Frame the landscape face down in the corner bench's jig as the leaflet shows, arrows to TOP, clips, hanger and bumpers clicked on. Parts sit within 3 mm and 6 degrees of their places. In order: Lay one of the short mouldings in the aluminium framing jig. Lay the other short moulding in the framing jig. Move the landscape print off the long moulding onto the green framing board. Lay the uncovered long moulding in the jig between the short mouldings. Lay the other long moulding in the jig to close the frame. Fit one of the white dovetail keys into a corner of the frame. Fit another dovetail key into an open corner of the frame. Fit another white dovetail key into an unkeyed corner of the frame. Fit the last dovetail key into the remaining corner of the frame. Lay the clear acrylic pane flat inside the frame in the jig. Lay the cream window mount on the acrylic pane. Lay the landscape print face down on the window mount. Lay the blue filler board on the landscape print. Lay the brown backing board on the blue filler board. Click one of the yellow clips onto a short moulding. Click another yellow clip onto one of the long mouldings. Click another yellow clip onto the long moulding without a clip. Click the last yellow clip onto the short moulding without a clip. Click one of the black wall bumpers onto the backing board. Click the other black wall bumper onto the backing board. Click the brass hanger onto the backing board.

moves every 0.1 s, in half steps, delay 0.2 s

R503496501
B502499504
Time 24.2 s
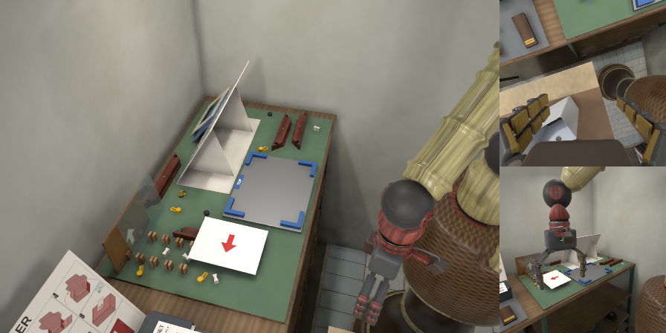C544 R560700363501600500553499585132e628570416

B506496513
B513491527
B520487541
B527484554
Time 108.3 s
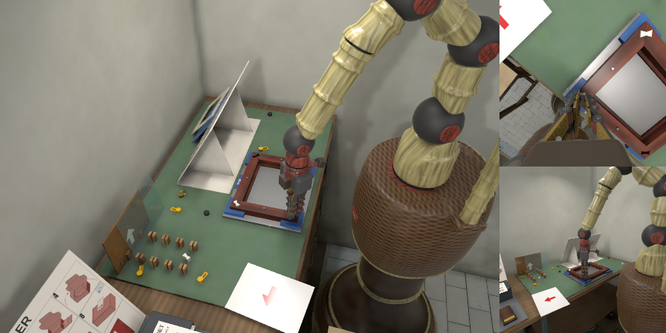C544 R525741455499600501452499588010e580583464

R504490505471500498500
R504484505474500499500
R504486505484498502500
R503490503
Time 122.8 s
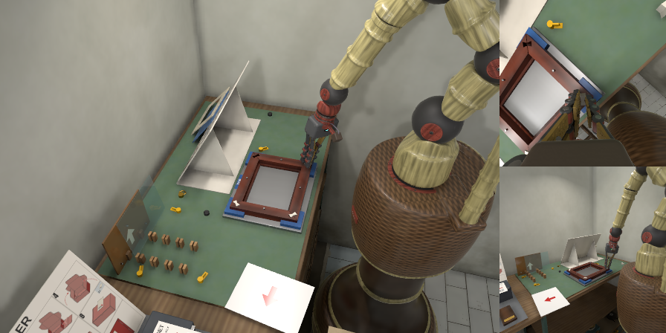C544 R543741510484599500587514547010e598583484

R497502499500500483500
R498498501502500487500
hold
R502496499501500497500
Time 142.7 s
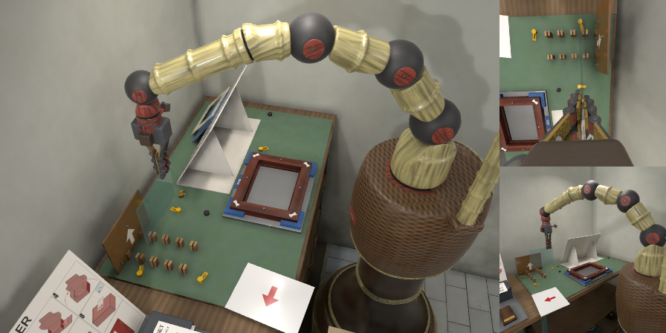C544 R435706466498600500404498527002e538603470

R622492530502500506500
R623492534501500508500e593434511
R623492538502500510500e596440512
R621492541502500510500e596448512
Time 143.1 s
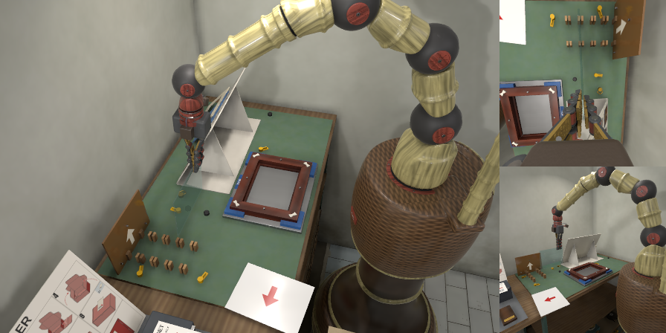C544 R460705472492600501404492527002e559587472

R622496543502500510500
R619494546502500512500
R618496549502500512500
R615496554502500512500
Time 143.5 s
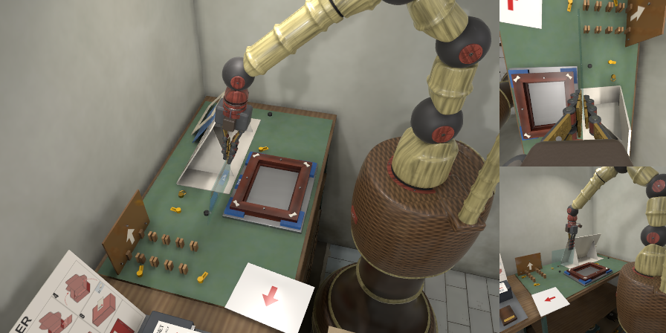C544 R484705480483598502405483527002e582576474

R612496557503500514500
R598496571504500518500
R582498585505500519500
R558502583505500519500
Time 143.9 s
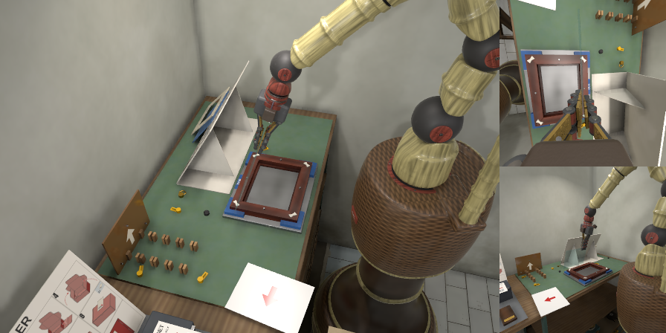C544 R506705492472596504408472526002e606572475

R535512566505500515500
R516522539
R506526517501500502500
R499518504
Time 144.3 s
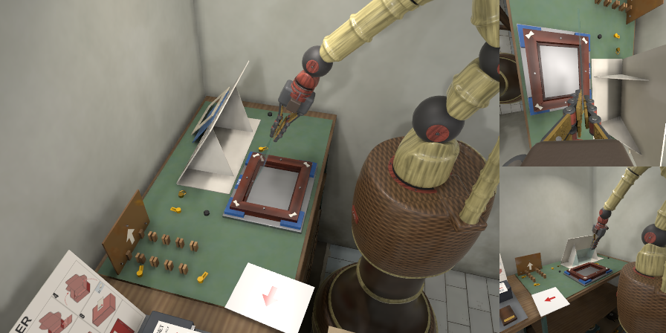C544 R515707505462592506411461525002e614573474

hold
hold
hold
hold
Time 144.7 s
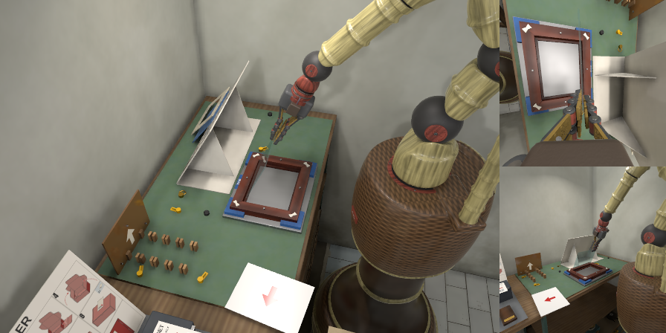C544 R514710505462592506411461525002e612574475

hold
hold
R500498500
R499498498
